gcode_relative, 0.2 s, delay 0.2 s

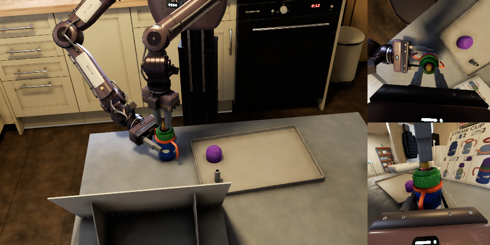R 507 -15 59, 50 86 -9, 87 -50 0, 60. L 508 -15 150, 1 0 -100, 42 91 1, 29. Base. Camera 1483 273 974, -75 -17 -63, -18 98 -5

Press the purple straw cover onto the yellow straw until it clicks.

T1 G91 G1 X0.0 Y0.0 Z0.0 A0.0 B0.0 C0.0 S50.8
T2 G91 G1 X-1.0 Y11.0 Z18.9 A0.0 B0.0 C0.0 S69.2
